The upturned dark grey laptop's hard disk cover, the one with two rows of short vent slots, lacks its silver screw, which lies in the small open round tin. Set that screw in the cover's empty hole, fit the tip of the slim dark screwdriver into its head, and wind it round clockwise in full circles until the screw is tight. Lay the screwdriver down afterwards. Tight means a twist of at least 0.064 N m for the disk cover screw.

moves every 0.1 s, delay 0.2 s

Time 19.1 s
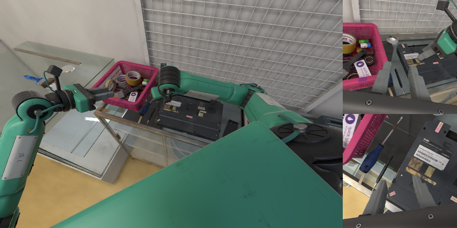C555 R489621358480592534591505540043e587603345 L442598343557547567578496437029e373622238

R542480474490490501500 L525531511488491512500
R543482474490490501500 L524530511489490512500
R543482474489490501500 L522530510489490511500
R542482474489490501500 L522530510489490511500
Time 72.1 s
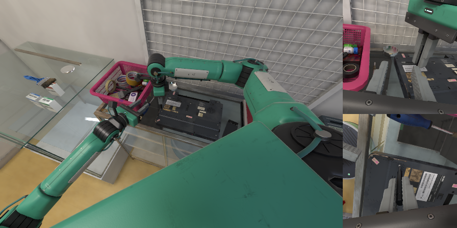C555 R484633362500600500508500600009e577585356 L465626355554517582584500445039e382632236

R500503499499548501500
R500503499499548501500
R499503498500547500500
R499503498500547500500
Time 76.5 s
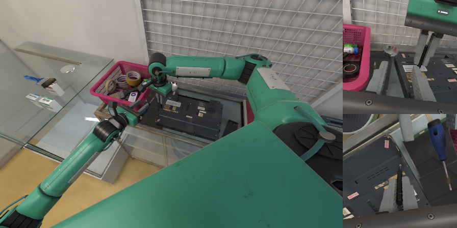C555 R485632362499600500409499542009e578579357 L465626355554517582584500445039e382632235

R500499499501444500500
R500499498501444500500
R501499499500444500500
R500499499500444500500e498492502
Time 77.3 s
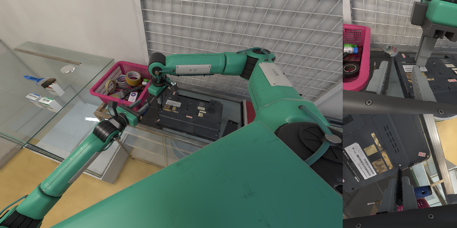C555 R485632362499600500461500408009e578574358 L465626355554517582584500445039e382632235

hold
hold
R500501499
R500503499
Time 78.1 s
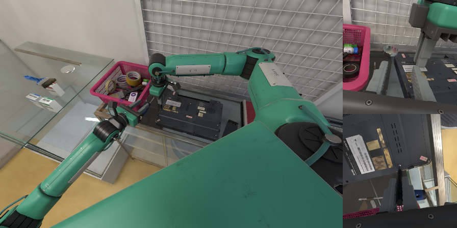C555 R485633363499600500455500411009e578575358 L465626355554517582584500445039e382632236

R500503498500547500500
R500503499499547500500
R499503498499548500500
R500503497500548500500
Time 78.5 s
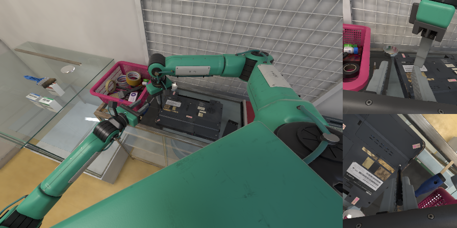C555 R485633362500600500409500459009e578577358 L465626355554517582584500445039e382632236

R501503497500547501500
R501503497500547501500
R500503498499548500500
R500503498499548500500
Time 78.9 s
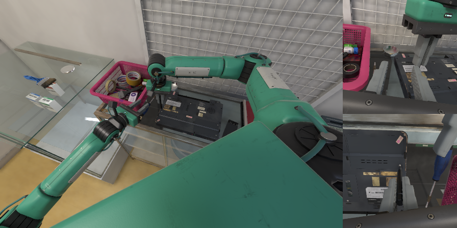C555 R485633362500600501404499527009e578580357 L465626355554517582584500445039e382632236

R501503498499547501500
R501503499499547501500
R499503499499548500500
R499503498500547500500
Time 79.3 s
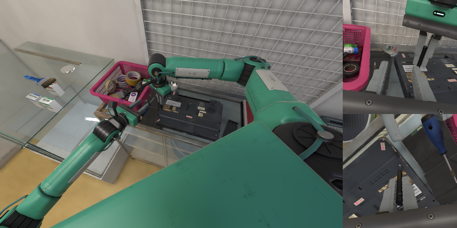C555 R485633362499600500443499582009e578583356 L465626355554517582584500445039e382632236

R499503499500548500500
R500503498500547501500
R500503498500547501500
R499503498500548500500
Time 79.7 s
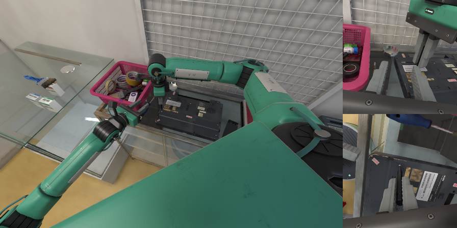C555 R485633362500600500510500600009e577586356 L465626355554517582584500445039e382632236

R499503499499548500500
R500503498500547501500
R500503499500548501500
R500503499500547501500
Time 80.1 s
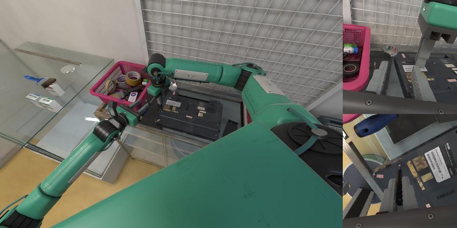C555 R485633362500600500571500570009e577590354 L465626355554517582584500445039e382632236

R499503499500548500500
R499503499500548500500
R499503499500548500500
R500503499500547501500
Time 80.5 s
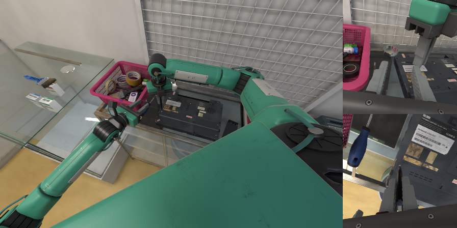C555 R484633362500600500600500508009e576593353 L465626355554517582584500445039e382632236

R500503499500547501500
R500503499500548501500
R500504499500548500500
R500504499500547500500
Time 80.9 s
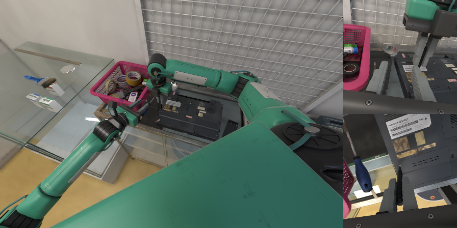C555 R484633362500600500582500442009e575598352 L465626355554517582584500445039e382632236

R500503499500548500500
R501503499500546501500
R501503499500530501500
R500503499500512500500
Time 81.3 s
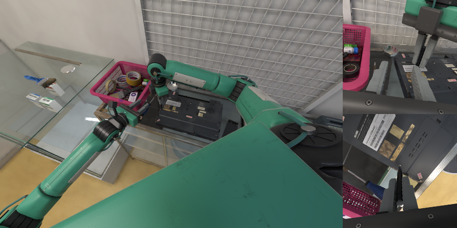C555 R484633362500600500526500403009e574603350 L465626355554517582584500445039e382632236

hold
hold
hold
hold
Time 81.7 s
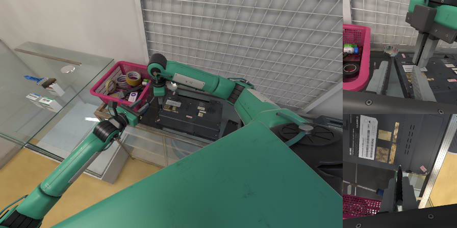C555 R484633362500600500508500400009e573603349 L465626355554517582584500445039e382632236

hold
hold
hold
hold
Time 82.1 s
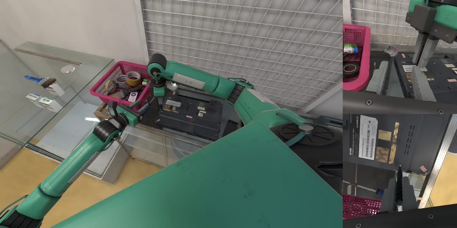C555 R484633362500600500508500400009e573603349 L465626355554517582584500445039e382632236

hold
hold
hold
R500498499
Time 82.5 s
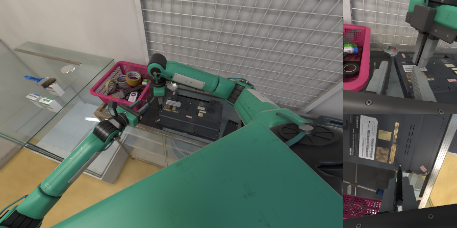C555 R484633362500600500508500400009e573603349 L465626355554517582584500445039e382632236

R500496499500497500500
R500496499500478500500
R500497498500458500500e506479509
R500498498500449500500
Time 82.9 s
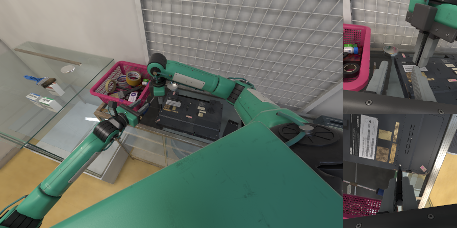C555 R484632362500600500513500401009e573602349 L465626355554517582584500445039e382632235

R500499499500447500500e504480508
R500500499500447500500
R500499499500447500500
R500499498500447500500
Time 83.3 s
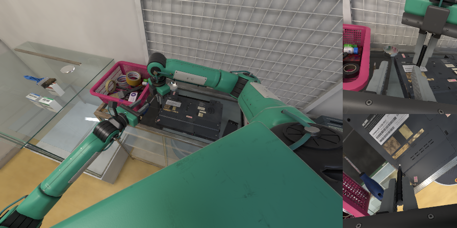C555 R484632362500600500578500437009e576593353 L465626355554517582584500445039e382632235

R500499499500447500500
R500498498501447500500
R501499499500447501500
R500499498500446500500
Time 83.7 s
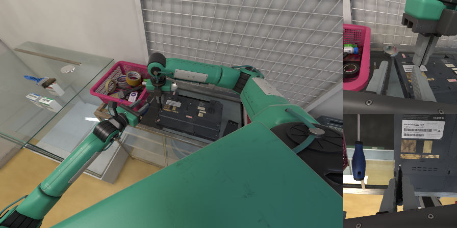C555 R484632362500600500599500510009e576589354 L465626355554517582584500445039e382632235

R500499499500447500500
R500499499500447500500
R500499499500447500500
R500499498500447500500
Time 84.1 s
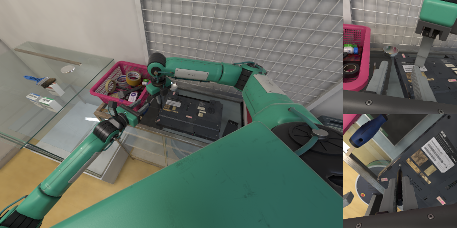C555 R484632362500600500562500578009e577586355 L465626355554517582584500445039e382632235

R500499499500446500500
R500498498501446500500
R501499499500447500500
R501499499500447500500
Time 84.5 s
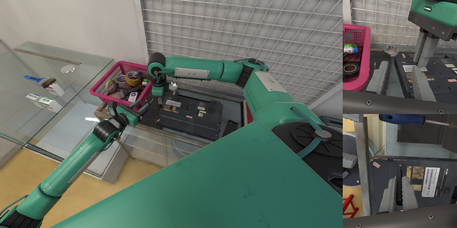C555 R484632362500600500488500599009e577583356 L465626355554517582584500445039e382632235

R500499499500447500500
R500499498500447500500
R500499499500447500500
R500499499500447500500
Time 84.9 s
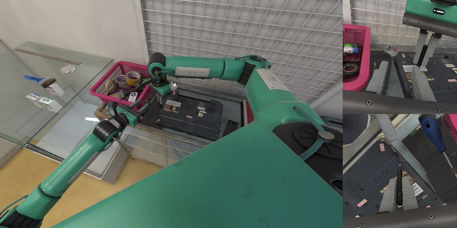C555 R485632362500600500421500561009e578580357 L465626355554517582584500445039e382632235

R500499499500450500500
R500501499500469500500
R500501499500489500500
R500501499
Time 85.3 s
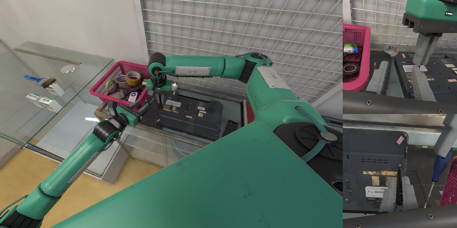C555 R485632362500600500400500492009e578578357 L465626355554517582584500445039e382632235

hold
R500499498501500500500
hold
R500499498
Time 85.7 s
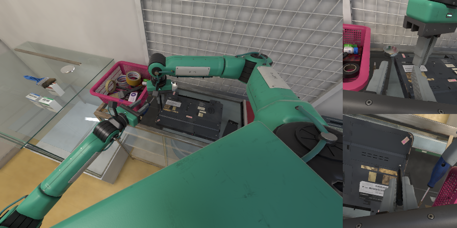C555 R485633362500600499401500489009e578578357 L465626355554517582584500445039e382632235

hold
R500502499
R500504499500502500500
R500505499500511500500
R500504499500522500500
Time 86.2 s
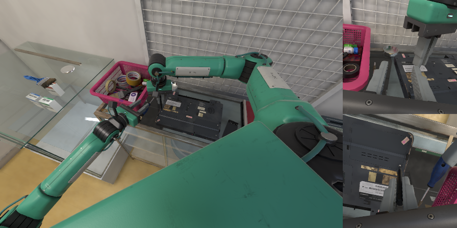C555 R485633362500600500401500490009e578578357 L465626355554517582584500445039e382632236

R500504500499527500500
R499504500499528500500
R500503499500529500500
R501503497501529501500
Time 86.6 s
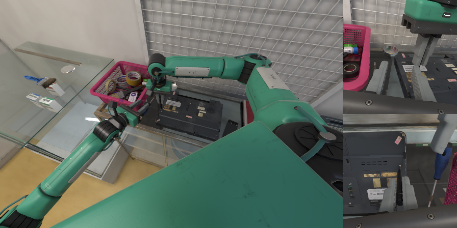C555 R484633362500600499403500525009e577580357 L465626355554517582584500445039e382632236

R501503497501528501500
R500503498500528500500
R501503499499529500500
R501503499499529500500
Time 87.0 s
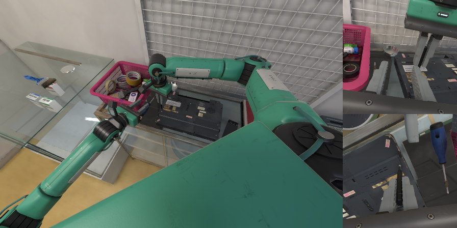C555 R484633362500600500422499562009e578582357 L465626355554517582584500445039e382632236

R501503499500529500500
R500503499500528500500
R500503499500528500500
R500503499500528500500
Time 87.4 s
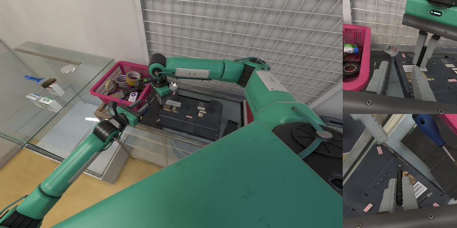C555 R485633362499600500454500589009e578583356 L465626355554517582584500445039e382632236

R500503499500529500500
R500503498500529500500
R500503498500529500500
R500503498500529500500
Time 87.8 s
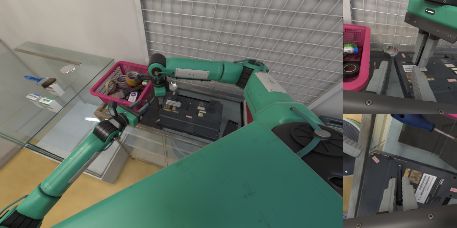C555 R484633362500600500494500600009e577585356 L465626355554517582584500445039e382632236

R500503499499528500500
R500503499499528500500
R500504498500529500500
R500503499500529500500
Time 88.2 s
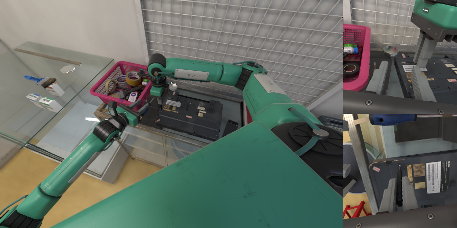C555 R484633362500600500535500594009e577587355 L465626355554517582584500445039e382632236

R500503499500528500500
R500503498500528501500
R500503499500529501500
R500504498500528500500
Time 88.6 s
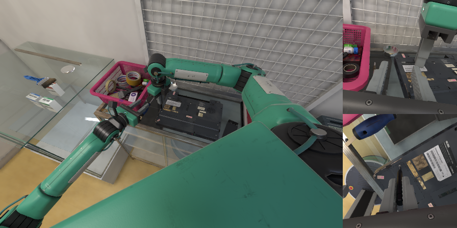C555 R484633362500600500570500572009e577589355 L465626355554517582584500445039e382632236

R500503498500521500500
R500499499500490500500
hold
hold
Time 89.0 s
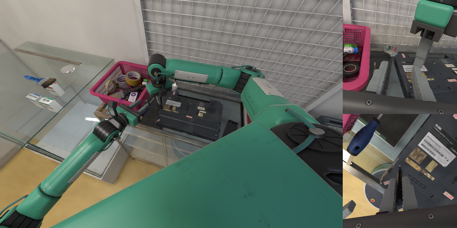C555 R484633362500600500581500558009e577590354 L465626355554517582584500445039e382632236

hold
hold
R500501499
R500503499
R500505499500502500500
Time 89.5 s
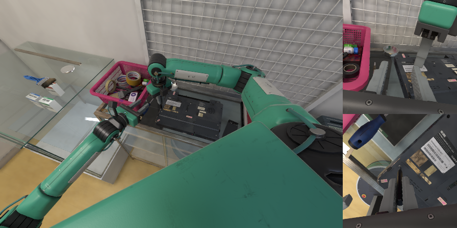C555 R484633362500600500578500563009e577590354 L465626355554517582584500445039e382632235

R500505499500505500500
R500505499500507500500
R500504499500508500500
R500504499500506500500
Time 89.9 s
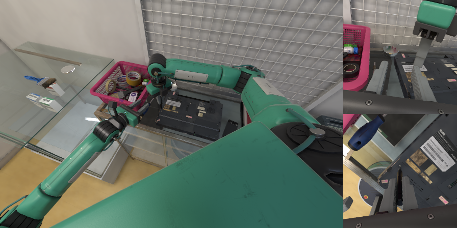C555 R484633363500600500581500558009e577590354 L465626355554517582584500445039e382632236

R500503499500503500500
hold
hold
hold
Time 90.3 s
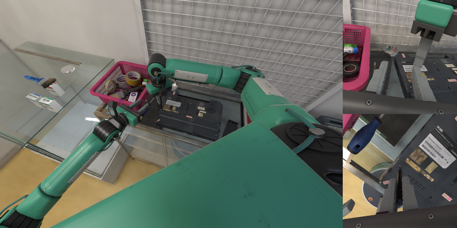C555 R484633362500600500584500554009e577591354 L465626355554517582584500445039e382632236

hold
R500503499500506500500
R500503499500517500500
R500503499500524500500
R501504499500526501500
R501503499500526501500
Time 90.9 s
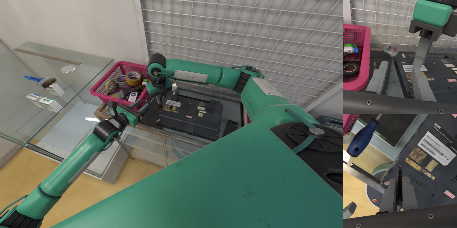C555 R484633362500600500592500540009e576592354 L465626355554517582584500445039e382632236

R501503499500527500500
R500503499500523499500
R501503499500516500500
R500504499500511500500
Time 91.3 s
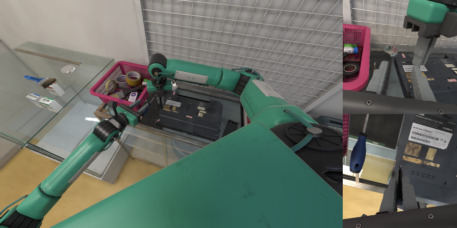C555 R484633362499600500600501503009e576594353 L465626355554517582584500445039e382632236

R500503499500509500500
R501503499500509500500
R501503500499509500500
R501504499500513500500
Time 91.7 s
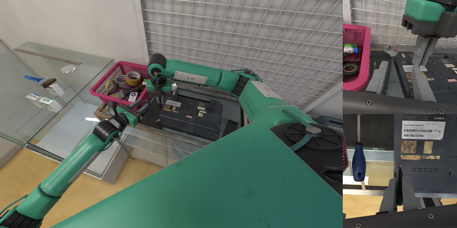C555 R484633362499600501599501487009e576595353 L465626355554517582584500445039e382632236

R501504499500520500500
R501503499500525500500
R501503500499526500500
R500503499500522499500
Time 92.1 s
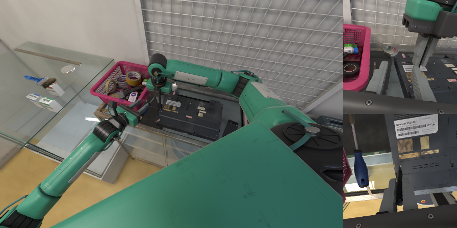C555 R484633363499600500593501464009e576597352 L465626355554517582584500445039e382632236

R500504499500516499500
R500504499500511500500
R500503499500509500500
R500503499500509500500
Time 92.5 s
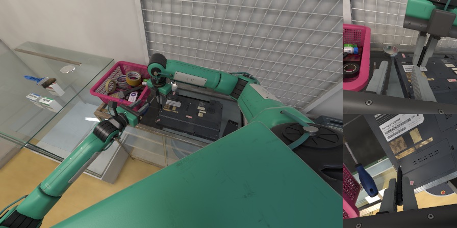C555 R484633363500600500580500440009e575598351 L465626355554517582584500445039e382632236

R500503499500509500500
R500504499500509500500
R501503499500509500500
R501503499500509500500
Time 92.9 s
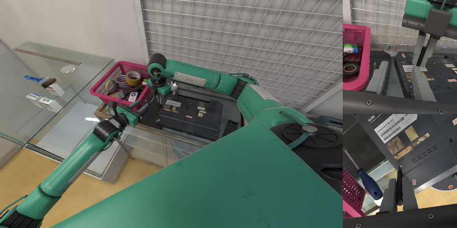C555 R484633363500600500571500430009e575599351 L465626355554517582584500445039e382632236

R500499499500498500500
hold
hold
hold
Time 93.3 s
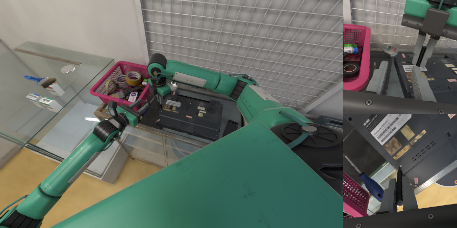C555 R484633362500600500569500428009e575599351 L465626355554517582584500445039e382632235

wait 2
R500500499
R500503499
R500505499500501500500
R500505499500504500500
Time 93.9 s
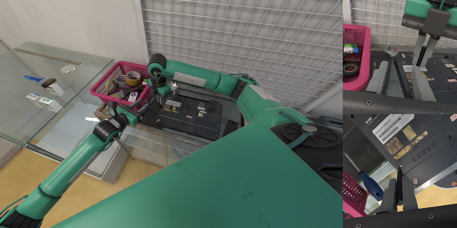C555 R484633362500600500569500428009e575599351 L465626355554517582584500445039e382632235

R500505499500507500500
R500504499500508500500
R500504499500507500500
R500504499500504500500
